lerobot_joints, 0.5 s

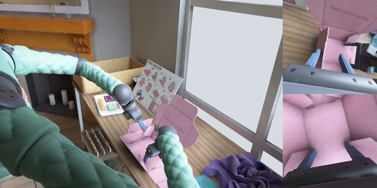R joints 53 48 -79 112 73 -60 -29, 644 -101 18, 1 43 -90, 100 -2 0, 92. L joints 65 36 -85 125 44 -87 86, 631 11 143, 41 -9 -91, -5 -100 8, 61. Torso joints 722. Base. Camera 158 -824 796, 44 78 -45, 87 -50 0
{"right_j1.pos": 53.5, "right_j2.pos": 47.8, "right_j3.pos": -79.4, "right_j4.pos": 111.9, "right_j5.pos": 73.4, "right_j6.pos": -60.3, "right_j7.pos": -29.4, "right_grip.pos": 84, "left_j1.pos": 65.0, "left_j2.pos": 35.8, "left_j3.pos": -85.2, "left_j4.pos": 125.3, "left_j5.pos": 43.6, "left_j6.pos": -86.9, "left_j7.pos": 86.1, "left_grip.pos": 55, "t1.pos": 721.6, "forward.pos": 0.0, "left.pos": 0.0, "turn_left.pos": 0.0}

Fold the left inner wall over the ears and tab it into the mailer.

{"right_j1.pos": 52.9, "right_j2.pos": 47.3, "right_j3.pos": -79.9, "right_j4.pos": 110.9, "right_j5.pos": 72.9, "right_j6.pos": -59.7, "right_j7.pos": -30.2, "right_grip.pos": 84, "left_j1.pos": 64.8, "left_j2.pos": 35.7, "left_j3.pos": -85.2, "left_j4.pos": 125.2, "left_j5.pos": 43.6, "left_j6.pos": -86.8, "left_j7.pos": 86.1, "left_grip.pos": 55, "t1.pos": 720.3, "forward.pos": 0.0, "left.pos": 0.0, "turn_left.pos": 0.0}
